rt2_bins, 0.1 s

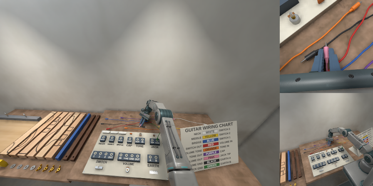R 639 176 16, -50 40 -77, 62 79 0, 11. Base. Camera 12 155 770, 85 5 -53, 6 -100 0

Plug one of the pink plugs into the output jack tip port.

0 128 128 128 128 128 128 254 128 128 128
